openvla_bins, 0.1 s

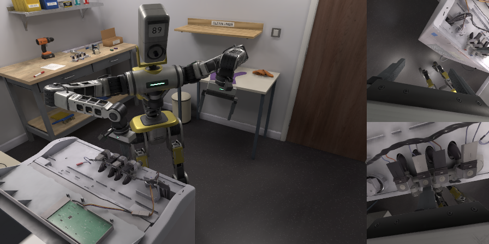R -246 139 1058, 3 84 53, -86 -25 44, 0. L 127 -35 999, -21 91 35, -96 -26 8, 110. Base. Camera 726, -2 -86 -52

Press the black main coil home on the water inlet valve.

127 129 127 128 128 128 1 128 128 128 128 128 128 255 128 128 128
